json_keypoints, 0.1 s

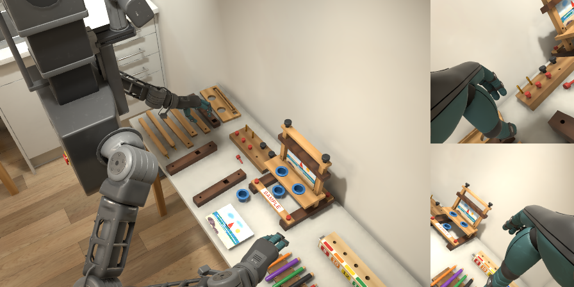R 236 -562 372, 39 14 -91, 86 30 41, 96, tips 15 -12 123, 21 106 124, 4 106 125, -13 107 122. L 481 198 142, 40 -15 -91, -85 31 -42, 52, tips 15 -13 124, 24 -80 125, 6 -80 125, -10 -40 66. Base. Camera -114 -946 1366, 34 59 -73, 85 -53 -3
{"right": {"points": [189.5, -578.1, 481.3, 186.3, -579.3, 348.0, 285.9, -544.0, 395.9], "thumb": [15.0, -12.1, 123.1], "index": [21.1, 105.7, 124.2], "middle": [4.0, 106.3, 125.3], "ring": [-12.5, 106.7, 121.6]}, "left": {"points": [433.1, 216.1, 250.6, 450.2, 209.2, 126.7, 511.2, 187.0, 157.2], "thumb": [15.3, -13.3, 124.5], "index": [23.6, -79.7, 125.0], "middle": [6.5, -80.2, 125.0], "ring": [-9.9, -40.2, 65.7]}, "base": [0.0, 0.0, 0.000]}

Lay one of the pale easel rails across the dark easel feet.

{"right": {"points": [189.4, -578.1, 481.1, 186.2, -579.3, 347.9, 285.9, -544.0, 395.7], "thumb": [14.9, -12.0, 123.1], "ring": [-12.6, 106.7, 121.6]}, "left": {"points": [426.3, 228.8, 240.8, 441.0, 222.8, 118.0, 495.9, 206.9, 140.7], "thumb": [15.2, -18.1, 124.5], "index": [23.6, -74.9, 125.0], "middle": [6.5, -75.4, 125.0], "ring": [-9.9, -40.2, 65.8]}}
